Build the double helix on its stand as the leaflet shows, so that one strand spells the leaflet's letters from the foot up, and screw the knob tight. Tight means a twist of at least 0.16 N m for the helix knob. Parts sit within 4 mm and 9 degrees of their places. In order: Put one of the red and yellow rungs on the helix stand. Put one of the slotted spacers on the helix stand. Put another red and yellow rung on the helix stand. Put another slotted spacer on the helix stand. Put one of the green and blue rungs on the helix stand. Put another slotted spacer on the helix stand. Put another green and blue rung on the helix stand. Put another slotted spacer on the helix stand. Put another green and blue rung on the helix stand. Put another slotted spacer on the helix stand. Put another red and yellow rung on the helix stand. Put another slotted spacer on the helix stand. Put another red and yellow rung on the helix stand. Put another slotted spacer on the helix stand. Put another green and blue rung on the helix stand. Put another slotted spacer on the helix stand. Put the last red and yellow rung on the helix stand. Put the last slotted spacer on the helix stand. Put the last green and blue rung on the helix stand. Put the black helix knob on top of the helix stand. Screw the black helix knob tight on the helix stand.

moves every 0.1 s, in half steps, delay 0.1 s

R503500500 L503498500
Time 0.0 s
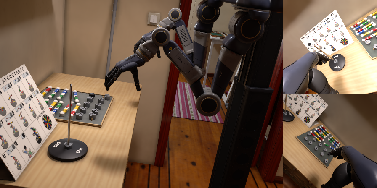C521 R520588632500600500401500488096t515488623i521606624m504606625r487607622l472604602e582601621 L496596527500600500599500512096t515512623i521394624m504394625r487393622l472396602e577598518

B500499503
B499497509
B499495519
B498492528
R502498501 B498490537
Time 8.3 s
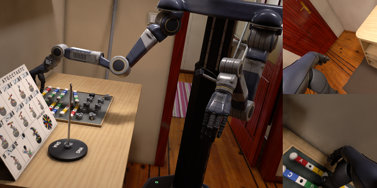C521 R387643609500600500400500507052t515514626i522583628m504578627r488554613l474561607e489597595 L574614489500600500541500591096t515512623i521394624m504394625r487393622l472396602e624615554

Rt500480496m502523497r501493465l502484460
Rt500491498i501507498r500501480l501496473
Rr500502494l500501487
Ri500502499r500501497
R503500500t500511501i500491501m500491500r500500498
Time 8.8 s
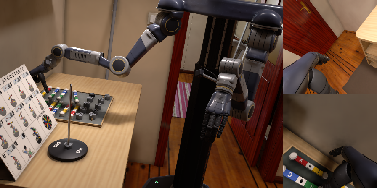C521 R387643609500600500400500507096t515488623i524605625m506607625r490540568l478538562e489597595 L574614489500600500541500591096t515512623i521394624m504394625r487393622l472396602e624615554

R503506500t500512501i500487501m500487500l501501499
R503512497t500515501m500487500
R501518496t500512500i500491499m500487500
R502526494t500512500i500490499m500488500
R502534494t500513500i500489500m500488500
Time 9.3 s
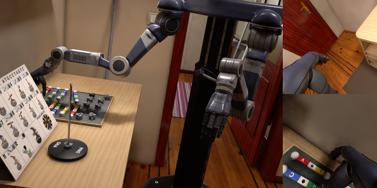C521 R387646608500600500400500507069t515506625i524589625m506590625r490540567l479539560e490597596 L574614489500600500541500591096t515512623i521394624m504394625r487393622l472396602e624615554

R503536497t500512500i500488500m500488500
R501534498t500510500i500488500m500488500
R501528498t500509500i500488500m500489500
R503522500t500501500i500498500m500499500r500500499
R503514500t501510498i499495499m500495499r500500497l500500498
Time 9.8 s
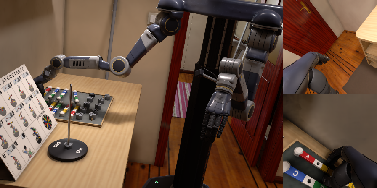C521 R387656607500600500400500507035t515522625i524571625m506572625r490540567l479539560e490598597 L574614489500600500541500591096t515512623i521394624m504394625r487393622l472396602e624615554

Rt500500499i500499500m501500500r500500499l500499500
R502498501t501509498i500494499m500494499r500500499l500500499
Rt500499501i500499501m500498501r500500501l500500501
Rt500501501i500496500m500496500
Rt499500501m500496500r500500501
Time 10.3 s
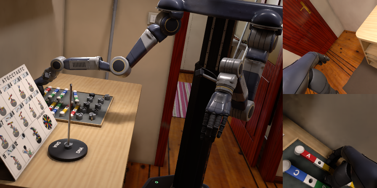C521 R387658607500600500400500507026t516527624i524568625m506568625r490540565l478539559e490598597 L574614489500600500541500591096t515512623i521394624m504394625r487393622l472396602e624615554

Rt500503500i500495500m500495500
Rt500504500i500496500m500496500
Rt500504500i500496500m500496500
Rt500504500i500495500m500495500
Rt500504500i500495500
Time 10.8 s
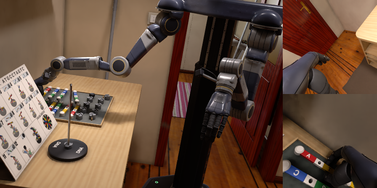C521 R387658607500600500400500507016t515530624i524562625m506562625r490540566l478539559e490598597 L574614489500600500541500591096t515512623i521394624m504394625r487393622l472396602e624615554

Rt500504500i500495500m500496500
Rt500505499i500498499m500498499
Rt501514495i499494497m500494497r500500498l501500498
Rt502523491i498490496m499491495r500500497
Rt503524490i498489495m499489494l501500497
Rt503524491i498488496m499488495r500500497
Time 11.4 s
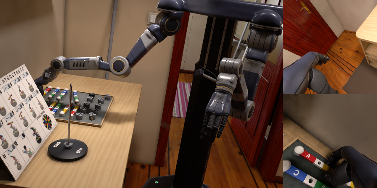C521 R387658607500600500400500507011t515533624i524559625m507559625r490540564l479539558e490598597 L574614489500600500541500591096t515512623i521394624m504394625r487393622l472396602e624615554

Ri498487495r500500497l501500497
hold
Rr500500497l500500498
Rl500500498
hold
Rr500501497l500501498
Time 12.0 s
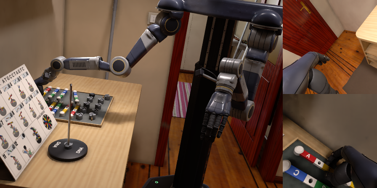C521 R387658607500600500400500507010t515533624i525559625m506559625r490540559l479539554e490598597 L574614489500600500541500591096t515512623i521394624m504394625r487393622l472396602e624615554

R502496501
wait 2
Rr500501499l500501499
hold
R504484501
R504464501r499502499
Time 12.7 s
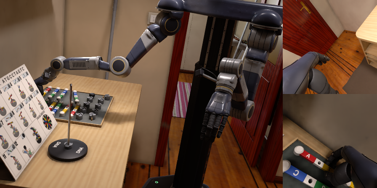C521 R387658607500600500400500507010t515533624i525559625m506559625r490541557l478541551e490598597 L574614489500600500541500591096t515512623i521394624m504394625r487393622l472396602e624615554

R511440499
R524416499500498500500
R543404499500494500500e523510475
R562402497500490500500
R576404493501486498500
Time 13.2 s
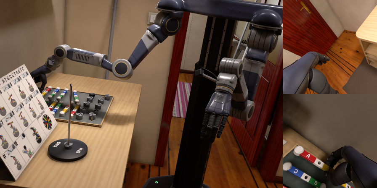C521 R390642607499600500400499506010t515533624i525559625m506559625r490543556l478541551e494600593 L574614489500600500541500591096t515512623i521394624m504394625r487393622l472396602e624615554

R580408489500484497500
R577410476500484497500
R575412461500482497500
R569418446500482497500
R562424432498482499500
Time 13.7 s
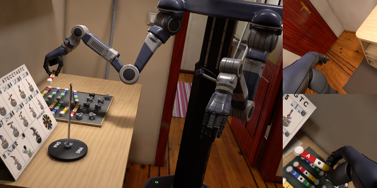C521 R412614601499600500400499490010t515533624i525559625m506559625r490543556l478541551e501604590 L574614489500600500541500591096t515512623i521394624m504394625r487393622l472396602e624615554

R560426422498482499500
R558428418500482497500
R555432416500482497500
R553432414500482497500
R552436410500484500500
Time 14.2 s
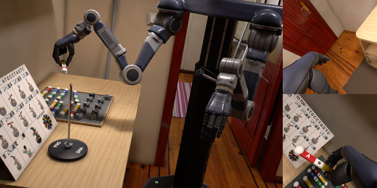C521 R428594579499600500404499474010t515533624i525559625m506559625r490543556l478541551e502601582 L574614489500600500541500591096t515512623i521394624m504394625r487393622l472396602e624615554

R548444405500484500500
R542460397498482499500
R534476390498484499500
R527492387500486500500
R518506385500490500500
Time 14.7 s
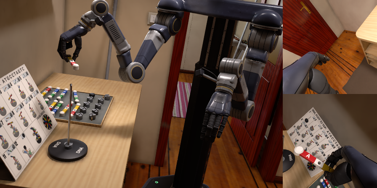C521 R440582551500600500409500459010t515533624i525559625m506559625r490543556l478541551e504594571 L574614489500600500541500591096t515512623i521394624m504394625r487393622l472396602e624615554

R510518388
R506522396
R505520416
R503512440
R503506466
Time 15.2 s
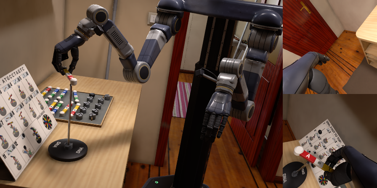C521 R442587521500600501411501454010t515533624i525559625m506559625r490543556l478541551e508591564 L574614489500600500541500591096t515512623i521394624m504394625r487393622l472396602e624615554

R503502487
hold
hold
R500498503
hold
R500498503
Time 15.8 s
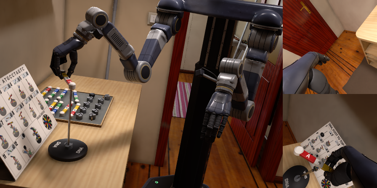C521 R442588517500600500411500455010t515533624i525559625m506559625r490543556l478541551e509590563 L574614489500600500541500591096t515512623i521394624m504394625r487393622l472396602e624615554

R500498503
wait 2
R510500506497500500500
R518502510496500502500
R519504511496500502500t504524491m499488494
R516504508496500502500
